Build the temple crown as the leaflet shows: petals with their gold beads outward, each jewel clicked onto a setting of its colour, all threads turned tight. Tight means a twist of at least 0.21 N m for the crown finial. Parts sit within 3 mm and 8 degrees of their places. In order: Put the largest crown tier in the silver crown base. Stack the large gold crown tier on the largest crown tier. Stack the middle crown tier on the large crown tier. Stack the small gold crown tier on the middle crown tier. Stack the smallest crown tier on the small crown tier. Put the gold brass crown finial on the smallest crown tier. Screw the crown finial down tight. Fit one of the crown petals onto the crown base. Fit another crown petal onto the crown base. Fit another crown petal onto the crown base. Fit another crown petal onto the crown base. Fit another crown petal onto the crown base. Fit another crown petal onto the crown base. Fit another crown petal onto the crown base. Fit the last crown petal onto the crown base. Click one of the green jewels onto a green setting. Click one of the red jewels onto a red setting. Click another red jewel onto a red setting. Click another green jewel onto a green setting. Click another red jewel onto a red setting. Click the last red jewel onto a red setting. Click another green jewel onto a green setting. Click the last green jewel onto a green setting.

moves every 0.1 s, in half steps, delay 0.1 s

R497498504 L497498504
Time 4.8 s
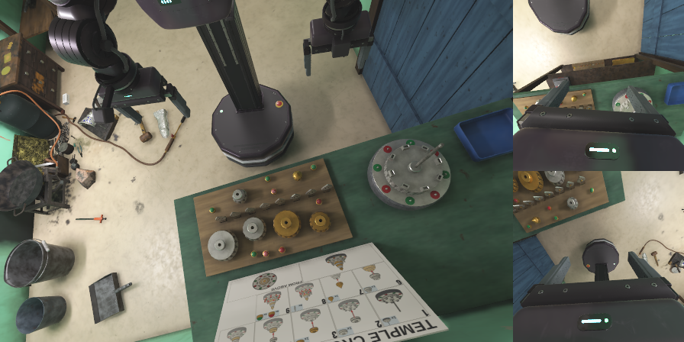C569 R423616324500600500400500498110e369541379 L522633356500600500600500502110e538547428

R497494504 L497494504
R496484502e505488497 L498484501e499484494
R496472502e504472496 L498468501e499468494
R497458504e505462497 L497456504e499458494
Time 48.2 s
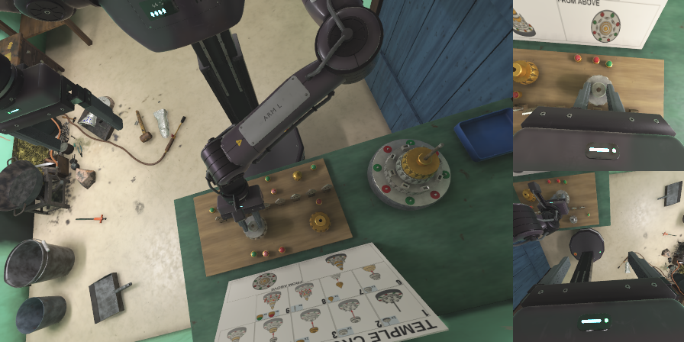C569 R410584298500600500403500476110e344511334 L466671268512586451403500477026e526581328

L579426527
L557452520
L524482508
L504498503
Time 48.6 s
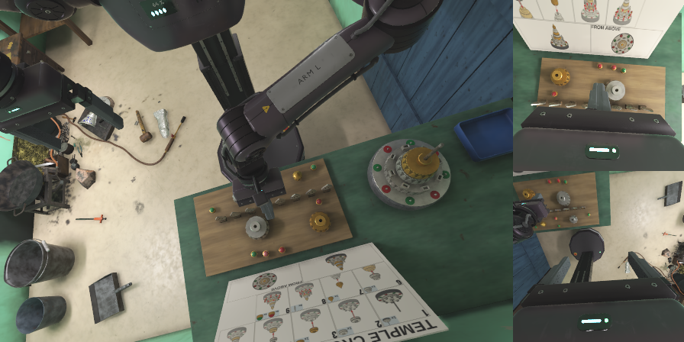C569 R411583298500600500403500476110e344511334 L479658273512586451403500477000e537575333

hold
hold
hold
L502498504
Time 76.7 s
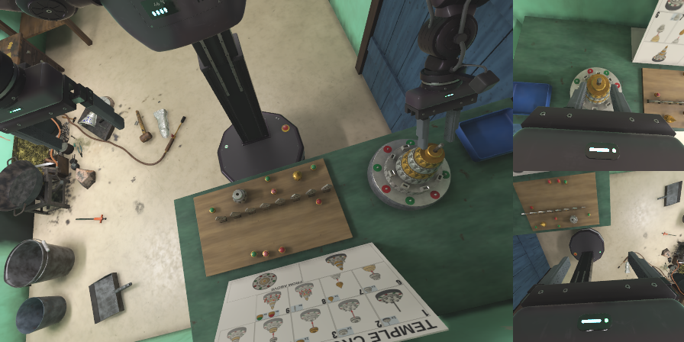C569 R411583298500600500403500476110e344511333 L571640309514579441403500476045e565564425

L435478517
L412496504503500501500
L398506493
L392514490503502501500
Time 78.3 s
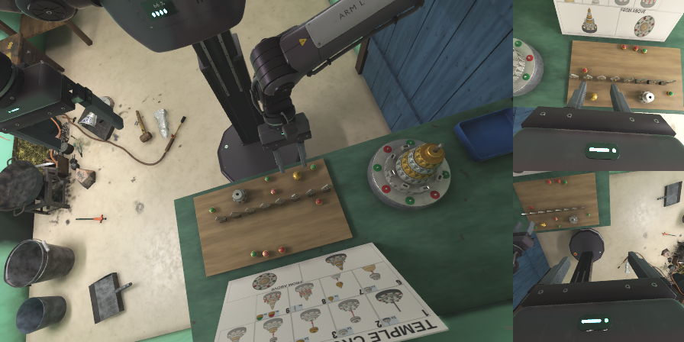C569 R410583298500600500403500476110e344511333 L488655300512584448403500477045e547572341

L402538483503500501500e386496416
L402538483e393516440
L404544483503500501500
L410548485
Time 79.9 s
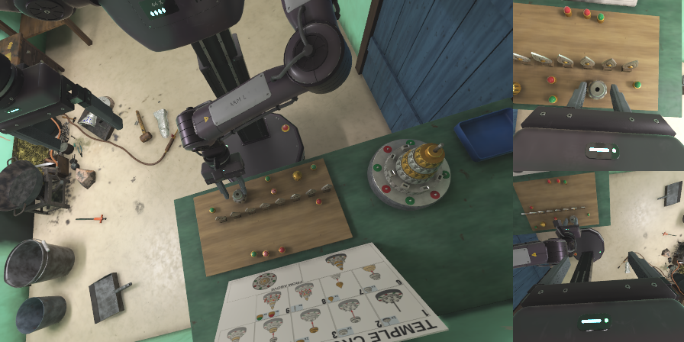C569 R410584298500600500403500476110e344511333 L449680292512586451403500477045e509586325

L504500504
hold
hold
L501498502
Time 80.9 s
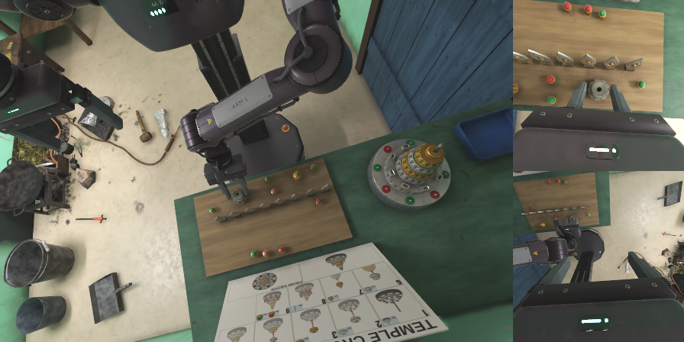C569 R410584298500600500403500476110e344511333 L450684292512586451403500477045e509588325

hold
hold
L502498504501500502460
L502498504501500502460
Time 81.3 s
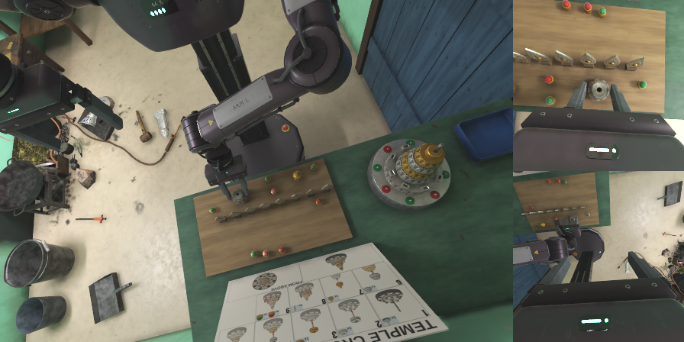C569 R410584298500600500403500476110e344511333 L450684292512586451403500477045e509588326

L501498502500500500460
hold
L501498502500500500462
hold
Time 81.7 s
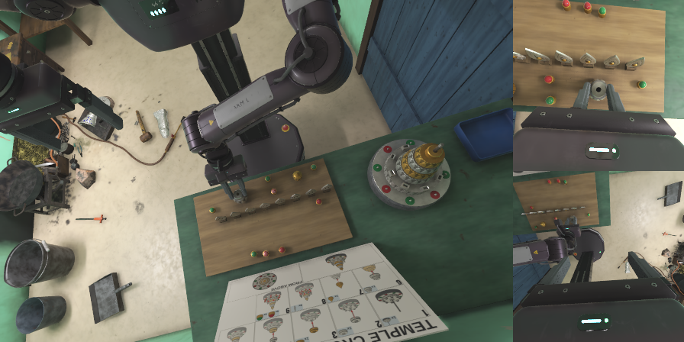C569 R410584298500600500403500476110e344511333 L450684292512587451403500477029e509588326

L502496504
L504478504
L511456504
L534440505
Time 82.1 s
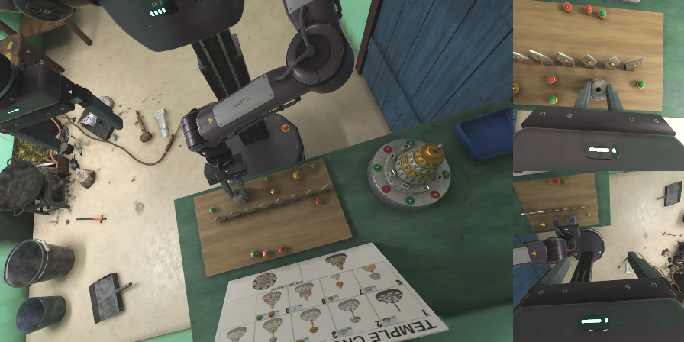C569 R410584298500600500403500476110e344511333 L451680293511587451403500477029e511586325

L560434508
L578434508
L588438509
L592444509
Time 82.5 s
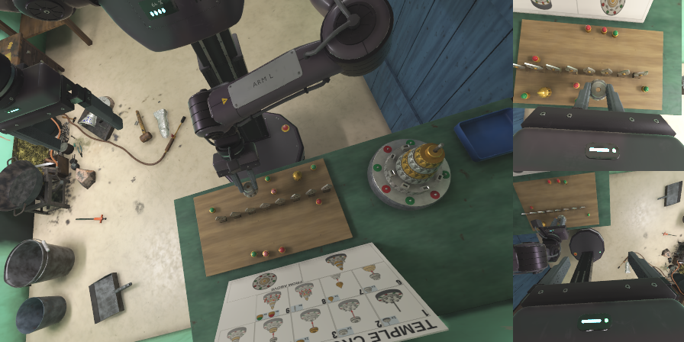C569 R410584298500600500403500476110e344511333 L467666294511587451403500477029e528576328

L592448509
L592448509e585450553
L592450509
L593452511
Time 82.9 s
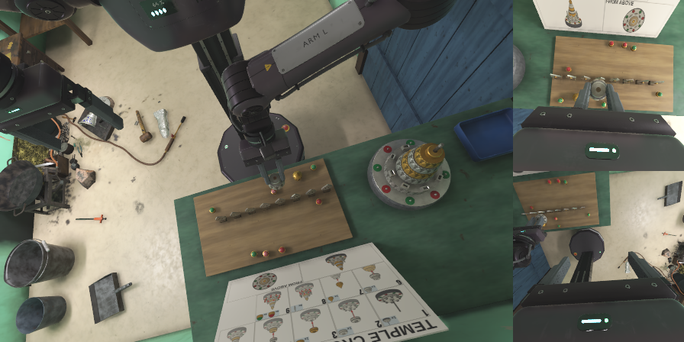C569 R410584298500600500403500476110e344511334 L487655296511587451403500477029e548566340

L595454510
L595456510
L595456510
L595456510
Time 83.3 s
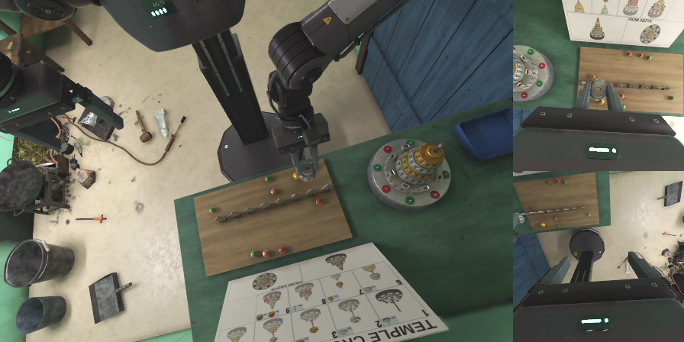C569 R410583298500600500403500476110e344511334 L508645298511587452403500477029e564560362

L597456509
L597458509
L597460509
L597462509
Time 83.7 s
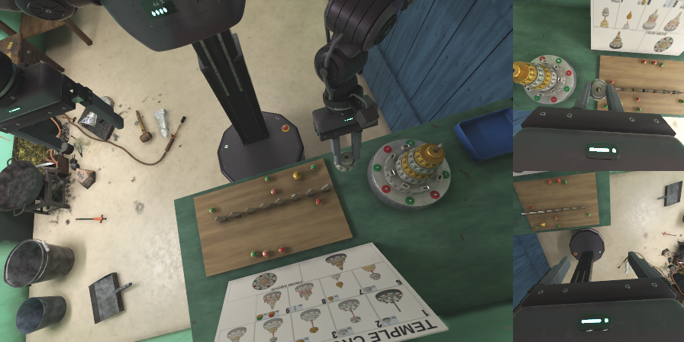C569 R411583298500600500403500476110e344511333 L529636299511587451403500477029e571560387

L598464511
L597464509
L597466509
L599470510
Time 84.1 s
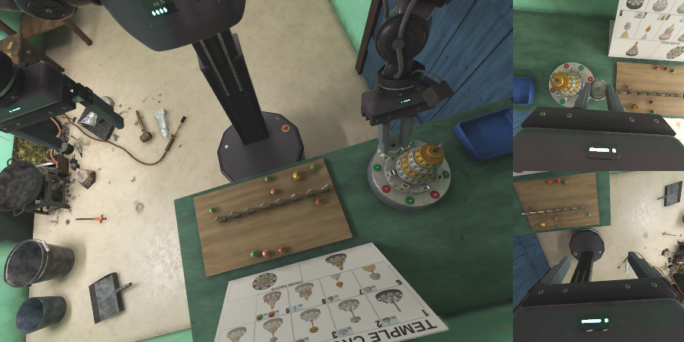C569 R411583298500600500403500476110e344511333 L551628301511587451403500477029e571561404

L599476510
L588490509
L572504509
L544522507
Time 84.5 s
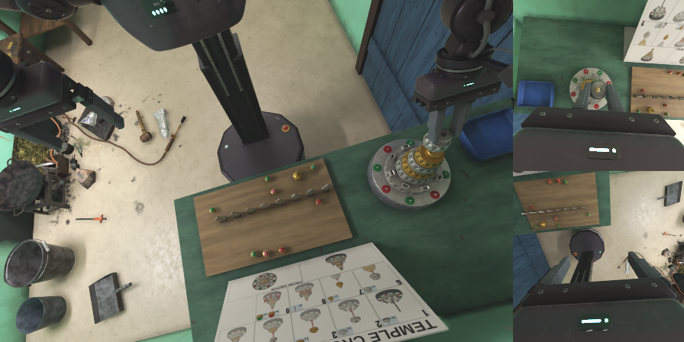C569 R411583298500600500403500476110e344511333 L571626303511587452403500477029e570562411

L515536504
L501534502
L498520501
L496508502
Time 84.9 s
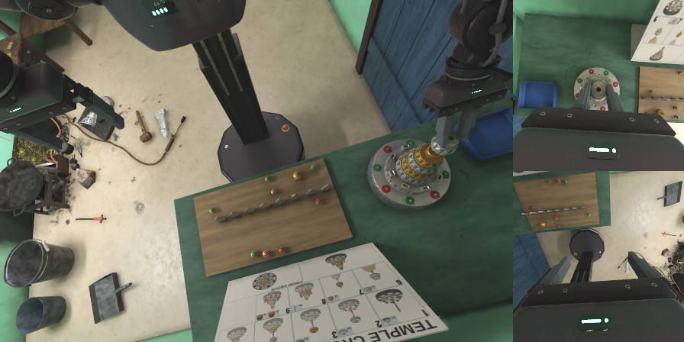C569 R411583298500600500403500476110e344511333 L574633303511587452403500477029e570562411

hold
hold
hold
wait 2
L494498501
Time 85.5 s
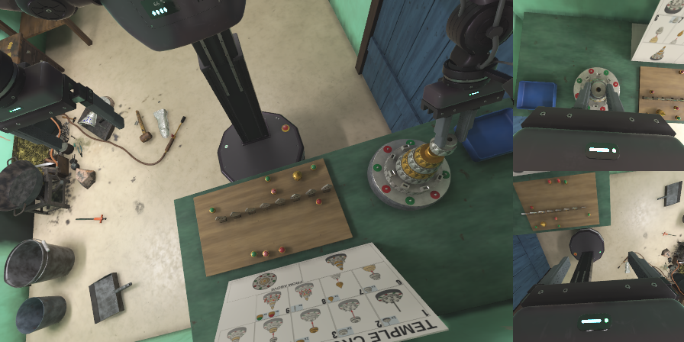C569 R411583298500600500403500476110e344511333 L573634303511587452403500477029e570563411

hold
L496496500
hold
hold
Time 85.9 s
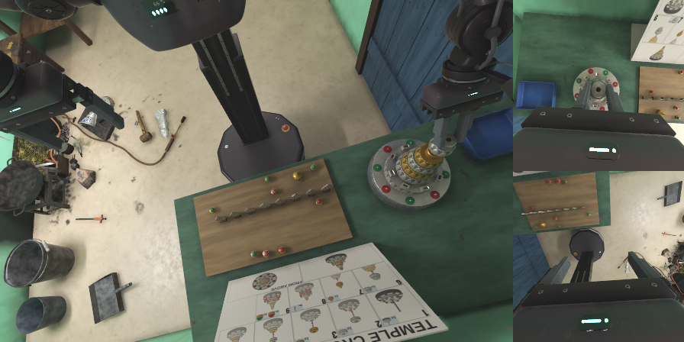C569 R411583298500600500403500476110e344511333 L573633303511587452403500477029e570562411

L496500504
L496504504
L496508504
L496510502
L496510502
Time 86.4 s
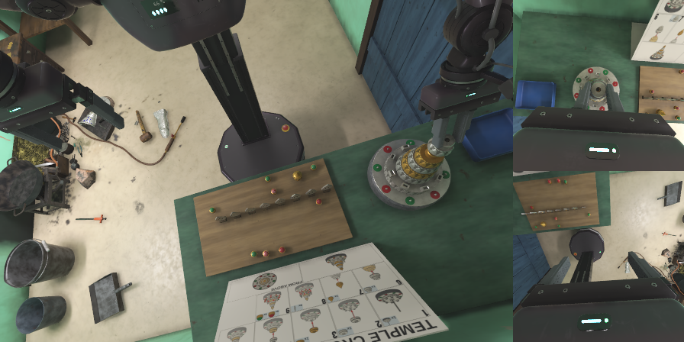C569 R411583298500600500403500476110e344511333 L573635303511587451403500477029e570563411

L498510501
L498508501
L496506502
hold
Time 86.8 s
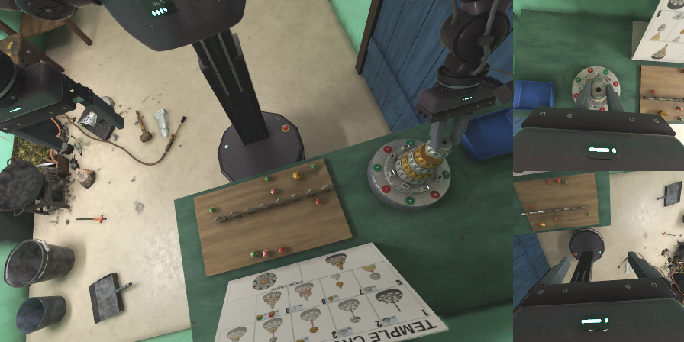C569 R411583298500600500403500476110e344511333 L573638303511587451403500477029e570563410

L497500504
hold
hold
L496510502
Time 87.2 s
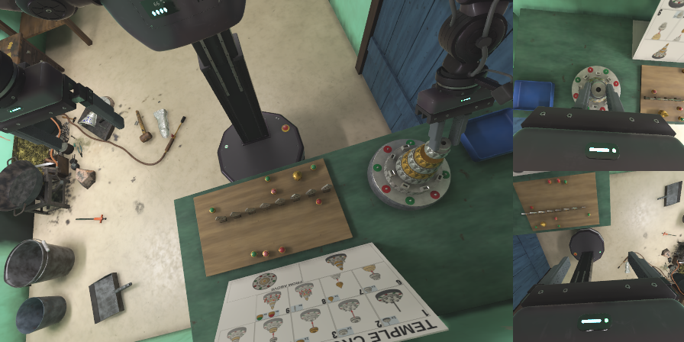C569 R411583298500600500403500476110e344511333 L573638303511587451403500477029e570563410

L496520502
L496520502
L496514502500500500516
hold
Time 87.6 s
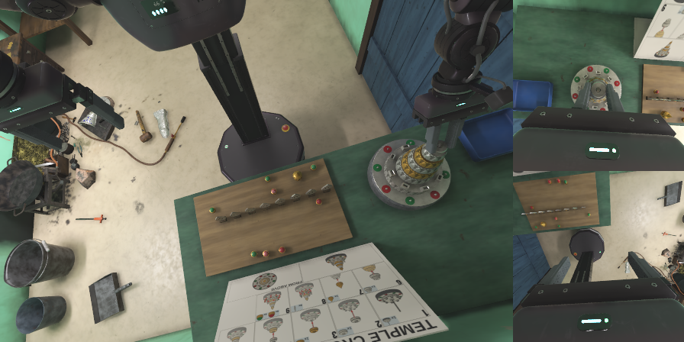C569 R411583298500600500403500476110e344511333 L573642303512587451403500477029e570563410

hold
L498500501
L499496503
L495480512
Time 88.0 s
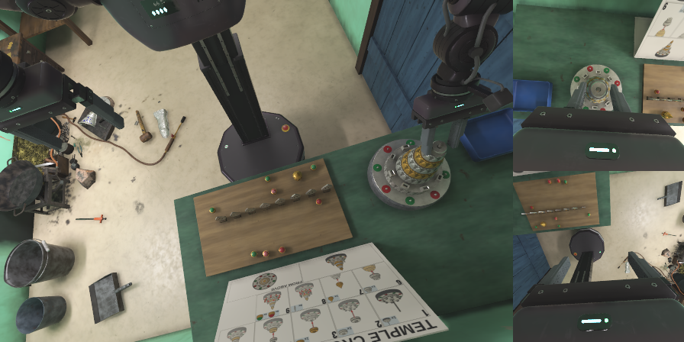C569 R411583298500600500403500476110e344511333 L573643303512587452403500477045e570563410

L491460522
L489444532500498500500
L486438539503494501500
L467442537505488502500
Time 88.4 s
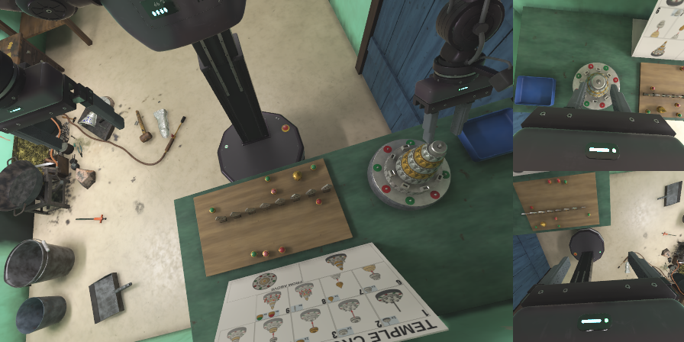C569 R411583299500600500403500476110e344511333 L571632310512587452403500475045e568563417

L447456533508480503500
L425482525511474504500
L409508515511470504500
L408526504512466505500
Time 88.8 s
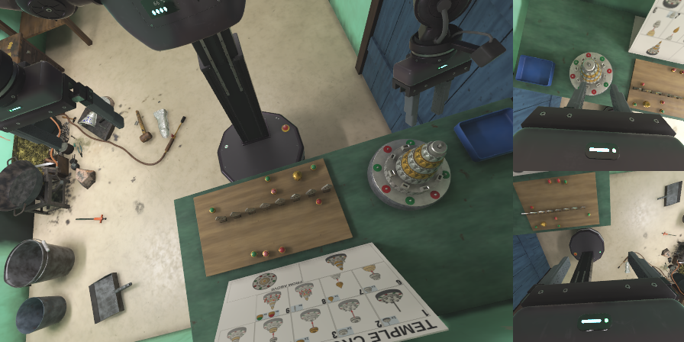C569 R411583298500600500403500476110e344511333 L556628315518590461409499458045e570562411

L415534500514466506500
L423536499513466507500e503488382
L429536498511466508500e493482389
L434536498509466509500e486482393
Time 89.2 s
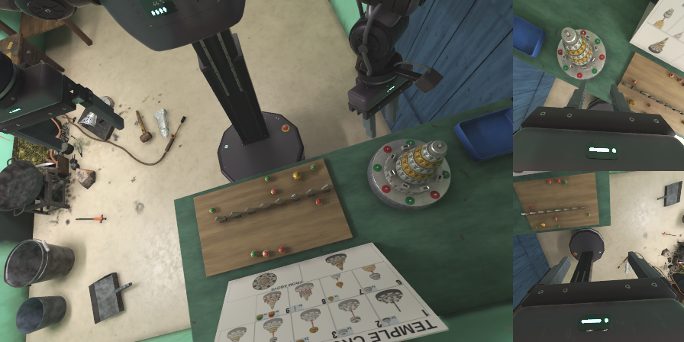C569 R411584298500600500403500476110e344511333 L539636314521594474423500436045e571559387

L438538498510466511500e479478401
L440538497510466511500e474474408
L442538496508466512500e468474415
L441540494508466512500e464476420
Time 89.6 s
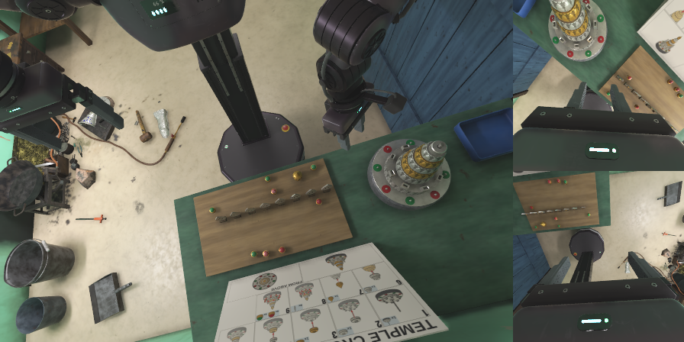C569 R410583298500600500403500476110e344511333 L526645313519597487442500418045e566554367

L443542493506466512500e464486429
L441546494506466512500e466502437
L438550493505466513500
L436556492505466513500
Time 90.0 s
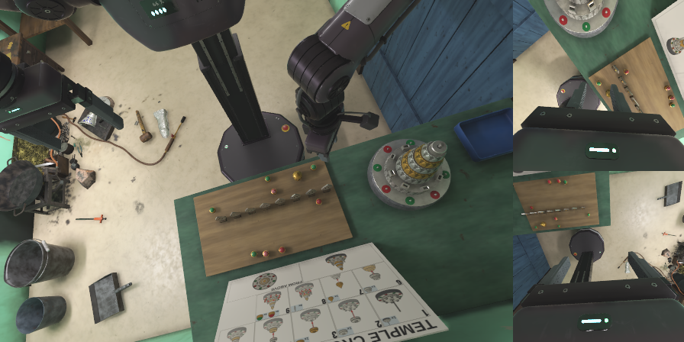C569 R410584298500600500403500476110e344511333 L513655311512599496466500406045e558554353

L435562490502468513500
L434570489502468513500
L438574489502470513500
L456568493501476511500
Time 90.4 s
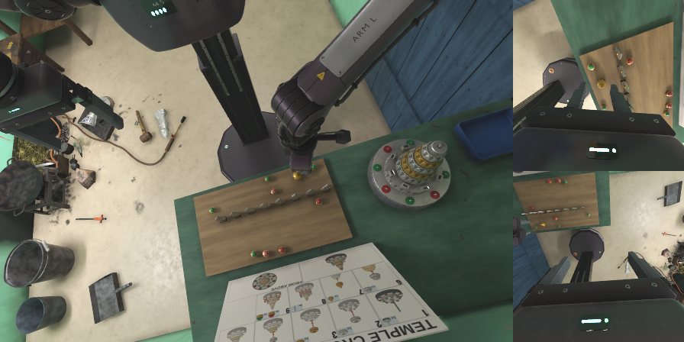C569 R410583298500600500403500476110e344511333 L499671308504600500489501401045e551565343

L476554497499484507500
L489536501497492504500
L497520504499496503500
L501508502
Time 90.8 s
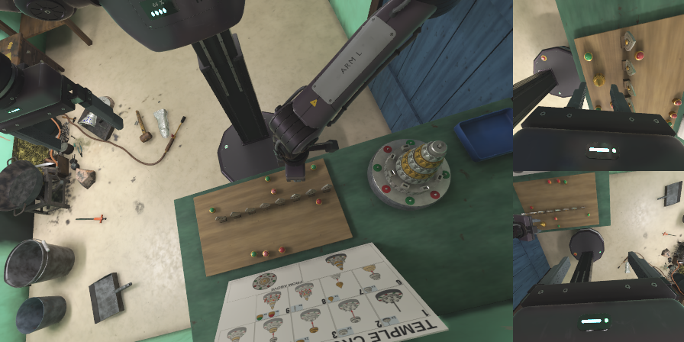C569 R410583298500600500403500476110e344511334 L496680308500600500498500400045e549571342

hold
hold
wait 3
L502498504
hold
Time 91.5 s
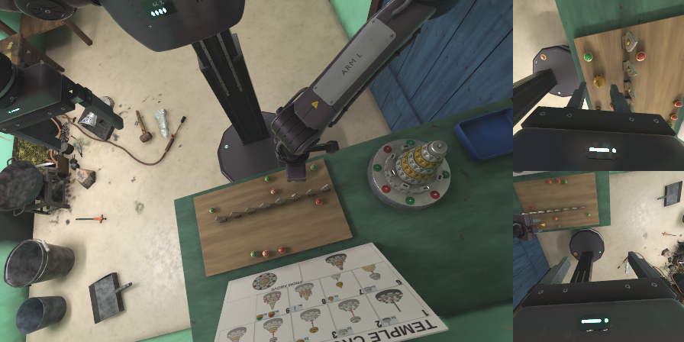C569 R410583298500600500403500476110e344511333 L496680308500600500498500400045e549572342

L502500504
hold
hold
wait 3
L497512499
